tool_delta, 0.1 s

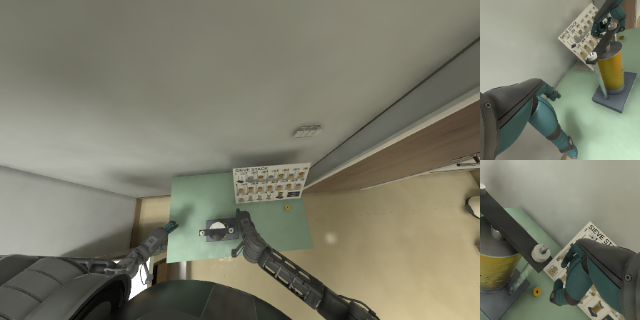R 9 866 9, 1 100 3, -31 -2 95, 17, tips 17 25 106, 17 69 107, 6 44 74, -10 40 66. L -333 824 -65, 0 100 0, -40 0 -91, 96, tips 15 12 123, 24 -104 125, 6 -106 126, -10 -40 66. Base. Head 14 69. Camera 1847, 0 93 36, 100 0 0

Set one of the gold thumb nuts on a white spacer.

R496505554501501496501t500500500i500500500m500500500r500500500 L500500500t500500500i500497499m500500500r500500500 B500500500
